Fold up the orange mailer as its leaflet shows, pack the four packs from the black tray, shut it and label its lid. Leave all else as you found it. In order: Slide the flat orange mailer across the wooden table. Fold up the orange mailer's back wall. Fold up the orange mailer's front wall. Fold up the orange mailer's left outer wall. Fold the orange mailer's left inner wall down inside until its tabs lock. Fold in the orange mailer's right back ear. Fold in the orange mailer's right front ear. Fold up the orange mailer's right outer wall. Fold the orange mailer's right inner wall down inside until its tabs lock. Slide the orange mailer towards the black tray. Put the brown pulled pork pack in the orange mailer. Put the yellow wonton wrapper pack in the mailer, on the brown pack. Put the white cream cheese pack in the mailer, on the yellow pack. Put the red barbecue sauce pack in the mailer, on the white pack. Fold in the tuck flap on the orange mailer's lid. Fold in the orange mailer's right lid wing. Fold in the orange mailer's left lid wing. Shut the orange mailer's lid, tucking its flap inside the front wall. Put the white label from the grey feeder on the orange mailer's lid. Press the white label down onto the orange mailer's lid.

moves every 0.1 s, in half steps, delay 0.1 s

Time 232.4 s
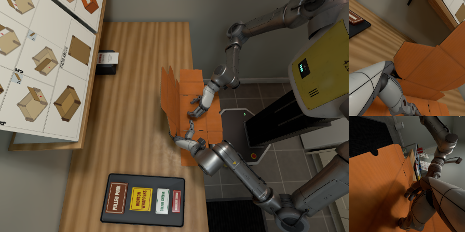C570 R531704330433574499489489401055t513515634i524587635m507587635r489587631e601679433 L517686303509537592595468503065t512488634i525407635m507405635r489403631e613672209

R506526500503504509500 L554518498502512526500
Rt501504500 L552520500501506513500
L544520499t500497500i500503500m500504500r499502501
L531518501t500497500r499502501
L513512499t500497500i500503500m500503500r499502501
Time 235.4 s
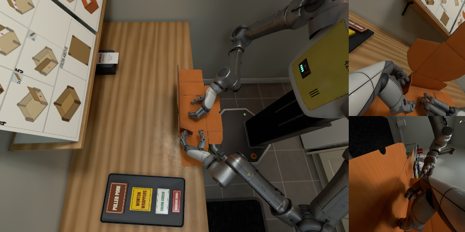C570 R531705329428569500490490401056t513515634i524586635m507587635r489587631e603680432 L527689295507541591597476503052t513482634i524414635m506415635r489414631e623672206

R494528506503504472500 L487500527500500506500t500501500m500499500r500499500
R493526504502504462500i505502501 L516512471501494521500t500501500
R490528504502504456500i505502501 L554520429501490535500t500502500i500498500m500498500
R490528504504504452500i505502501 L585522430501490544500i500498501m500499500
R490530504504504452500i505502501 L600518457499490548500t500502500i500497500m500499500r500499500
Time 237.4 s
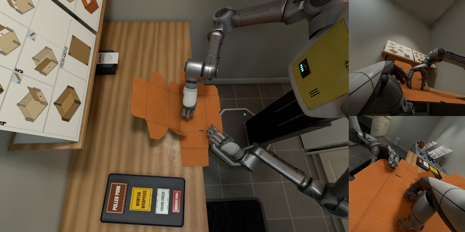C570 R528705329504600499482500402055t513515634i526586636m507586635r489587631e570655431 L560705301456531585572569512060t512487634i525411635m506411635r489410631e669682220

Ri499505500
L497502500
Ri499505500m499502502 L496502501
Rt500501499 L496502501
Ri499505500
Rm500502503
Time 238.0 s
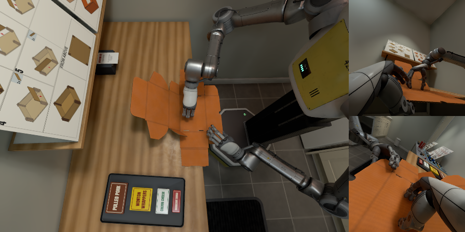C570 R528705329504600499483500401055t513515634i525586636m506586634r489587631e570655431 L559705301456531585572569512060t512487634i525411635m506411635r489410631e669682220

Ri499505500
L499496499501500496500t500497500i500503500m500503500r500503500
L496482496505498485500t500496500i500502500m500501500
L492468494506498472500t500499500i500501500r500500501
Rt500502501m501503504 L482458495508500462500t500499500i500501500m500501500r500502500
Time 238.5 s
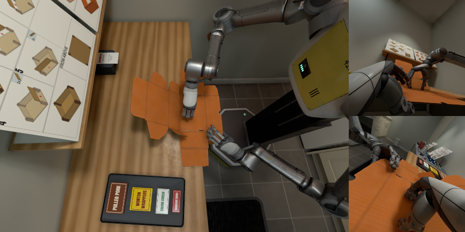C570 R528705329504600499483500401057t513514633i525588635m506586634r489587631e570655431 L559703301458532585577563514057t513486634i525413635m506413635r489413631e672682221

Rt500503501i500502500 L470454495508502456500t500495500i500503500r500506500
L458454496507504452500
Rt500504500m500501502 L449462496504502449500i500501500
Rt500505500i500498500m500500501 L442470497501500449500t501493500
Ri500497500 L436480497500500453500
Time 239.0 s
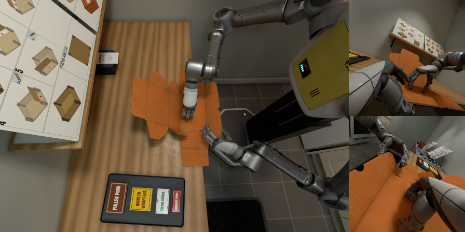C570 R528705329503600500483500402057t513515634i524590635m506586635r489587631e570655431 L551694300476541588596525515058t512489634i525416635m506414635r489418631e666688229

Rm500499501 L434492497498500458500t501492500
L432504499496498465500t501492500
L435514499
L455516496
L497508489499500504500
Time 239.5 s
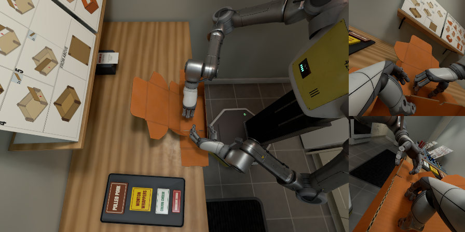C570 R528705329504600500483501402057t513515634i525590635m506586634r489587631e569655431 L535694300488546588599497515057t512487634i525415635m506414635r489418631e647691230

L534498478498500507500
L556496469498500507500
L559502460497500503500t500495500i500502500m500502500r500502500
L549512450494500497500
L528516448495500491500t500496500i500503500m500503500r500502500
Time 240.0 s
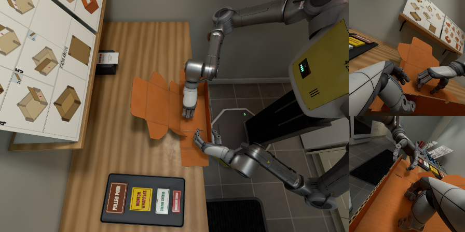C570 R528705329504600500482501402057t513515634i525590635m506586634r489587631e569655431 L546694293487547587599500515050t513482634i525416635m506415635r489419631e660685222

L495508460497498489500t500496499i500503500m500503500r500502500
L464498479499494487500t500496499m500503500r500503500
L445492500500490492500t500496500i500502500m500502500
L446490519500486494500t500496500i500502500m500502500r500502500
L464488535500482497500t500495500
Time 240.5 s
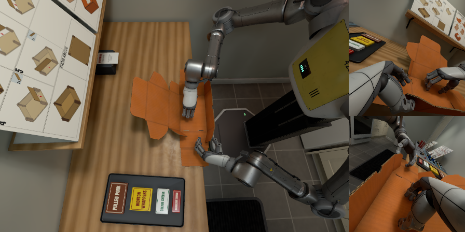C570 R528705329504600500482501402057t513514634i525590635m506586634r489587631e569655431 L540695286486550586598492520044t514480634i525420635m506419635r489423631e653687223

L485486548500480500500t500494499i500502500m500502500r500502500
L503488558499482501500i500502500m500502500r500498500
L516492551500482500500t500499500i500501500r500497500
L527498519504482493500i500499500
L533500477512480486500t499503501i500499500
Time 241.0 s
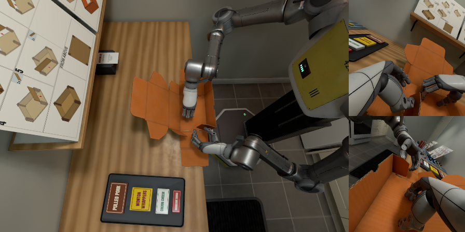C570 R528705329504600500483501402057t513515634i525590635m506586634r489587631e569655431 L538692297473549583593490536037t514475634i525423635m506422635r489422631e657695245

L537502431519476479500
L534504420519478479500
L521502449510488487500
L507500485503496494500
Lt500499500
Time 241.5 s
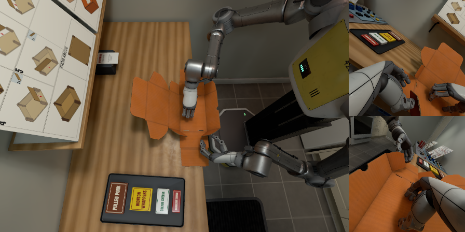C570 R528705329504600500482501402057t513515634i525590635m506586634r489587631e569655431 L545692284467543584584472547039t514477635i525422635m506422635r489421631e667693244

hold
L499500501
R512518513504500507500 L514502497503494500500t500501500i500499500m500499500r500499500
R531490529505498531500 L553508488510482502500
R546462542505498545500 L582514485518472502500e626472562
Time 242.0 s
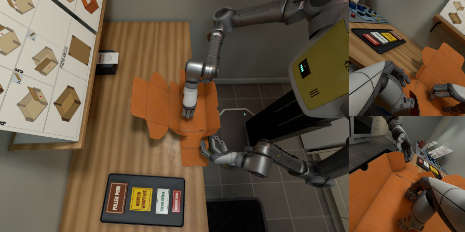C570 R528704330499600501483501402056t513517634i525591635m506587635r489587631e573657435 L547693283464542583582471550040t514477635i525421635m506421635r489421631e674693249

R550438535502500537500t499499500i500498500m500501500r500501500 L584520489521468502500e625460560
R539438521501508518500t499496500m500502500 L562538496524466502500e598460559
R525448509500524500500t499492500i500503500m500505500r500504500 L534568501530468502500e570470558
R517456503499538487500t499496500i501500500m500502500r500501500 L510582504528472503500e536486554
R514458500496552482500t499495500i500503500m500504500r500503500 L486570508518480505500
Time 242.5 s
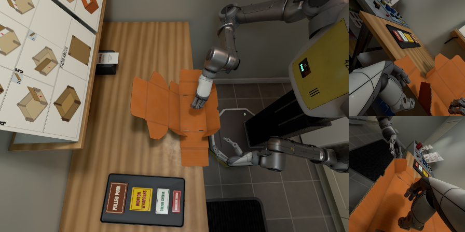C570 R537691337480598503472498404060t512513634i525589635m506589635r489590631e580659440 L561703281441524577566460564041t514478635i525421635m506421635r489420631e697685264

R516460502496560482500t500498500i500502500m500502500 L467548509510488504500
R516466502496562482500t499495500i500505500m500505500r500505500 L453524509
R516472502496562482500t500498500i500502500m500502500r500502500 L448506506
R516478499496562484500t499496500i500504500m500504500r500504500 L459500503
R521484496499558490500 L476498501
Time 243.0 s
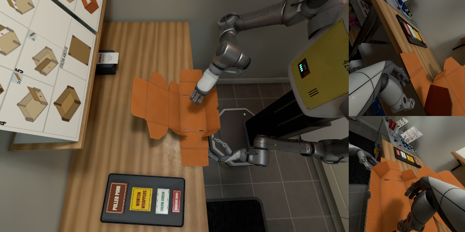C570 R541682338500600504427503432068t512509634i525593635m506593635r489594631e580667430 L550711283434517574562457565041t514478635i525421635m506421635r489420631e687690270

R527492493500554497500t499494500i500505500m500505500r500506500 L492498500500500500500
R533498488500548503500t500497500i500502500m500502500r500503500
R539504480498548507500t499495499i500505500m500505500r500505500
R537508475498544510500r500503500
R529508478500530511500t499494500i500506500m500506500r500506500
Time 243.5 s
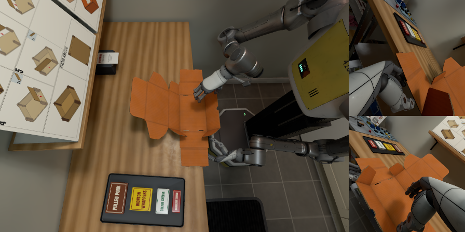C570 R548682335501600500404501473082t511502634i525600636m506600635r489601631e584678415 L548711283435517574562457565041t514478635i525421635m506421635r489420631e685691270

R520506483500520508500t499495500i500505500m500505500r500505500e503512469
R517504486498514507500e490498484
R520500475497510508500e421434510
R520506481498514507500t500498500i500502500m500502500r500502500e348348530
R517514492500518508500t500497500i500503500m500503500r500503500e333308508
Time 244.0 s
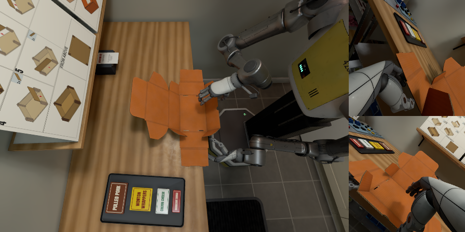C570 R553683329492600499401492489093t510496634i525606635m506606635r489606631e569665413 L548711283435517574562457565041t514478635i525421635m506421635r489420631e685691270

R514526497500520511500t500499500i500501500m500502500r500501500e366324468
R513548499500512511500t500497500i500503500m500503500r500503500e430402462
R508568500500504511500i500502500m500503500e485480481
R494572503501500507500e507516499
R479562504501500504500e507512507
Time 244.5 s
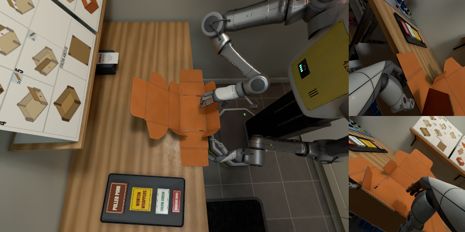C570 R555695328480598500402480500102t509492634i525610635m507610635r489611632e553645408 L548711283435517574562457565041t514478635i525421635m506421635r489420631e685691270

R465550501500500503500e504502513
R460540499e501496513
R473534501e501500510
R487530501e504506507
R496526501e506508503
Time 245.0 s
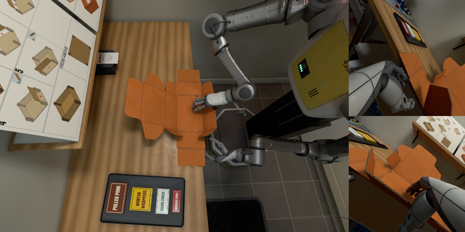C570 R547707329479598500402479500103t509492634i525610635m507611635r489611631e554646409 L548711283435517574562457565041t514478635i525421635m506421635r489420631e685691270

R501524501e506508500
R501522501
Rm500498502
Rm500496502
Rm500496503
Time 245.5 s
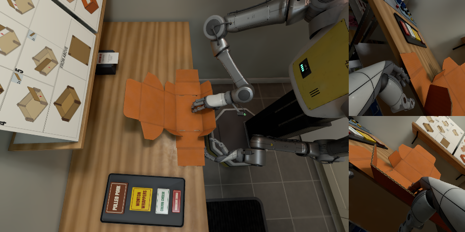C570 R547709328475597500403475500104t509492634i525612635m506613634r489611631e554647408 L549711283435517574562457565041t514478635i525421635m506421635r489420631e685691270

Ri500498501 L500494500501500499500t500501500i500499500m500499500r500499500
Rm501496503 L497472503506504494500t499504499i500496500m500496500r500496500e494502465
Rm501495503 L494450503510508490500t500501500i500499500m500499500r500499500e483504419
R499516501 L492440500516522488500t500503500i500497500m500497500r500497500
Ri500498500 L490438498517536489500m500499500
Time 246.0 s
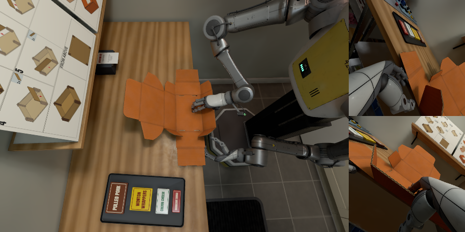C570 R547709329474597500403474500104t509492634i525611635m507612634r489611631e554647408 L548704284438516577563451560045t514480634i525418635m506418635r489418631e682691255

Rm500494503 L491442503519546490500t499505500i500495500m500495500r500495500
Ri499499500 L493446507517550492500t500501500i501499500m500499500r500499500
L493452513514550492500t499503500i501496500m500497500r500497500
Rm501494503 L491458517511552492500i501499500m500499500r500499500
Ri500501499 L490466518510552490500t499505500i501496500m500495500r500495500
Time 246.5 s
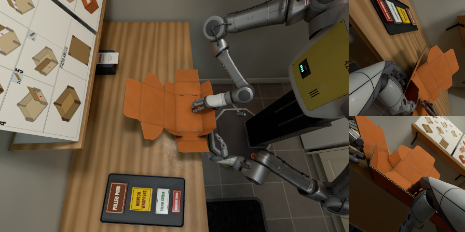C570 R546709328474596500404474500102t509492634i524609636m506611635r489611631e554647408 L548691286475507597575438523055t513484634i525411635m506414635r489414631e660677209

Ri500501499 L486472517510552490500t500502500i500499500m500498500r500498500
Ri501502499 L480478517509548492500t499504500i500497500m500496500r500496500e367412422
Rt500502500i501503499m501496501r500499500 L473482515507544493500t500502500i500499500m500498500r500498500e385448467
Rm501499500 L463486513503534497500t499505500i501495500m500495500r500495500e407480498
Rt500504501i500501500m500498500r500496500 L452490510500520500500t500502500i501497500m500498500r500498500e422494511
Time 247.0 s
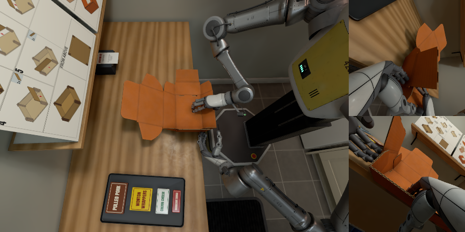C570 R546709328474596500404474500101t509493634i525609636m506611635r489610631e554647408 L545685290517498599572432487064t512489634i525408635m506409635r489409631e630660193

R500516503499498487500t500504501i500499500 L436494509496510501500t499504499i501494499m500496500r500496500e428500517
R497514503499498484500t500504501m500496502r500496500 L423496507493504501500
R493512504500498480500t500502500 L418498507490500504500t499505500i500492500m500494500r500494500
R490510504500500477500t500502500m501496502r500498500 L419502508486498505500t500501500i500496500m500499500r500499500
R490512504501500475500i500498501m501496502 L419510508479494507500t500503500i500495500m500497500r500497500
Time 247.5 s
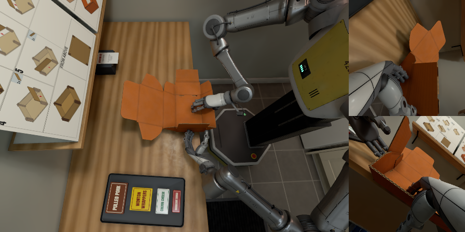C570 R546708328478598500402478500096t510498635i524609635m506611633r489605631e554646410 L527684291523504597572432485077t511495634i525400635m506403635r489402631e612660198

R490512504498498472500t500502500i500498501r500498500 L419516508473492509500
R487510504499498470500t500501500 L422520508471490511500t499506500i500493500m500494500r500494500
R486512505499498467500i501499500 L425522508470490512500t500501500i500499500m500499500r500499500
R484512504499498467500m501499502e491468520 L438520507474492511500t500503500i500500501m500497500r500497500
R486514505499498467500t500501500i501501499r500499500 L452516508481496510500t499505500i500499500m500494500r500495500
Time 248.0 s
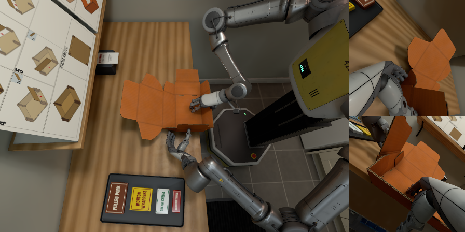C570 R544706328493600499400493500089t510499635i524604637m505605634r489603631e552639413 L507690293516528595578437505087t510500634i525395635m506399635r489399631e597657205

R486518505502498468500t500502500m501501502 L466514511494508503500t499509499i500494500m500491500r500491500
R487518504502498468500t500502500i501502499r500498500 L477510517504520499500t499508499i500494500m500492500r500492500
R487520504501500469500t500502500i501502499m501503501 L485508522513530496500t499506499m500496500
R489522505501500472500t500502499i501502499m501503500r500498500 L495502524517532498500t500503499
R494524506503498475500t500503499i501503499m501503500r500498500 L515488519521526502500
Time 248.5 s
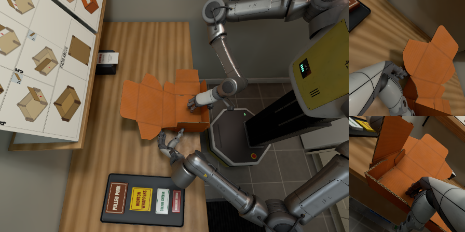C570 R541703328509600498400509499081t510501635i523598636m506599635r489601631e550634416 L501692296531526591578438491104t508512632i525389635m506389635r489388632e586657213

R500526506503498477500t500504500i501503500m501502501r500496500 L535476513523516506500t500499499
R504526504t500506500i501502500m501499501r500495500 L545472509529502513500t500498500
Ri501502500r500495500 L547472505534490518500t500496501
R507528504t500504500i501502500m500499501r500496500 L549476502529486516500t501495502
Rt500504500i501500500m500498501r500496500 L548480501518488510500t501494502i500502501
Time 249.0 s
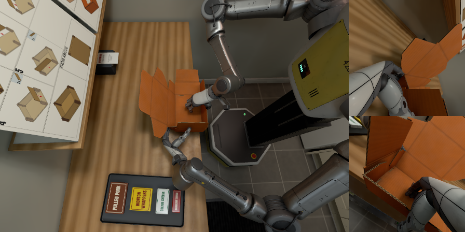C570 R539703328515599499401514499073t512507634i524595636m506598635r489595631e550632417 L510685299534507594583452474104t509509632i525388635m506388635r489388631e599665210

Rt500504500m500497501 L532490502508492506500i500501500r500502500
Rt500504500i501500500r500498500
Lr500505501
Li500499500r501506501
L501498501r501506502
